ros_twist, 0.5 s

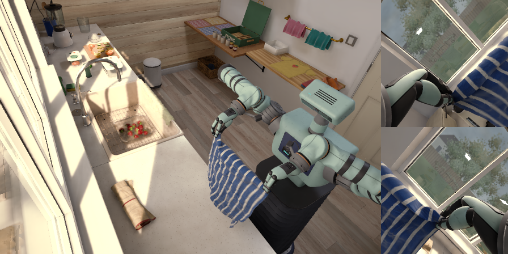R 456 -144 1388, 38 0 -92, 92 0 38, 0, tips 12 32 106, 18 44 106, 1 42 107. L 457 138 1387, 37 -1 -93, -93 0 -37, 0, tips 12 -31 105, 18 -41 105, 4 -39 106. Base. Camera 938 397 2063, -41 -62 -67, -86 51 6

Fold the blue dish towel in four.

right_twist: {linear: {x: 0.003, y: -0.003, z: -0.001}, angular: {x: 0.00, y: 0.00, z: 0.00}}
right_gripper: {position: 0.000}
right_thumb: {thumb_x: 0.000, thumb_y: 0.000, thumb_z: 0.000}
right_index: {index_x: 0.000, index_y: 0.000, index_z: 0.000}
right_middle: {middle_x: 0.000, middle_y: 0.000, middle_z: 0.000}
left_twist: {linear: {x: 0.003, y: -0.003, z: -0.001}, angular: {x: 0.00, y: 0.00, z: 0.00}}
left_gripper: {position: 0.000}
left_thumb: {thumb_x: 0.000, thumb_y: 0.000, thumb_z: 0.000}
left_index: {index_x: 0.000, index_y: 0.000, index_z: 0.000}
left_middle: {middle_x: 0.000, middle_y: 0.000, middle_z: 0.000}
cmd_vel: {linear: {x: -0.010, y: 0.010}, angular: {z: -0.051}}
